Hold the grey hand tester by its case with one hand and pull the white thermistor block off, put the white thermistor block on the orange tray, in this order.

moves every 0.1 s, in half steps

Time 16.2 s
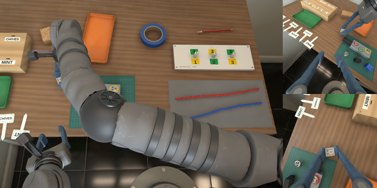C569 R430692338466593484456499590030e487601279 L436675284472576559590500543044e425602171

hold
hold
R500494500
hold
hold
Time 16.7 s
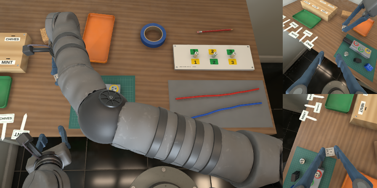C569 R430686338466593484456500590030e488597278 L436675284472576559590500543044e425602171

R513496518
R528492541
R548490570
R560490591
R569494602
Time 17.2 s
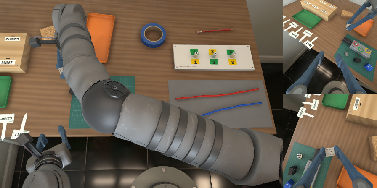C569 R435685345466593484456500590030e489597284 L436675284472576559590500543044e425602171

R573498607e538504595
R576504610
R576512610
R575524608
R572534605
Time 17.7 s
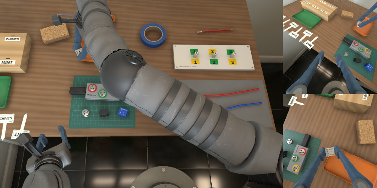C569 R449686366467593483456500590030e497599302 L436675284472575559590500543044e425602171

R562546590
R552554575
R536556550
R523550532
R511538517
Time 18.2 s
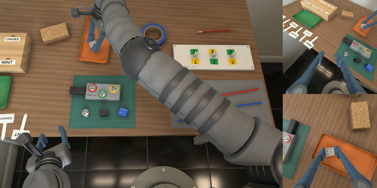C569 R459696379467593483456500590030e505609315 L436675284472576559590500543044e425602171

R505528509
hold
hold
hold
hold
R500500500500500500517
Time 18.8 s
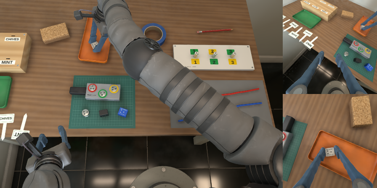C569 R459699380466593484456500590030e506612316 L436675284472576559590500543044e425602171

hold
hold
hold
R500496500
R500478500
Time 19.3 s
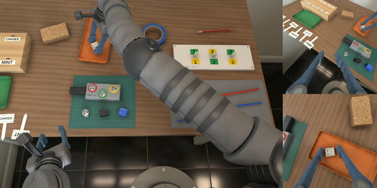C569 R459699380466593484456500590048e506612316 L436675284472576559590500543044e425602171

R505452502
R510416505e501440497
R516388509
R521378509
R522386509
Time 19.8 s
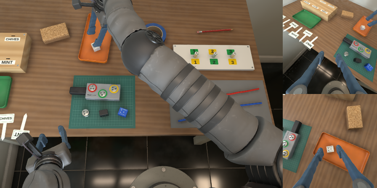C569 R461684381466593484456499590048e506601315 L436675284472576559590500543044e425602171

R517418506
hold
hold
hold
hold
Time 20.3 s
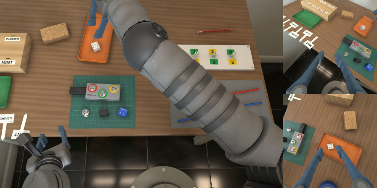C569 R463674382466593484456500590048e507595314 L436675284472576559590500543044e425602171

hold
hold
hold
hold
hold
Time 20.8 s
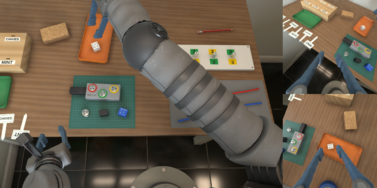C569 R463674382466593484456500590048e507595314 L436675284472576559590500543044e425602171

hold
hold
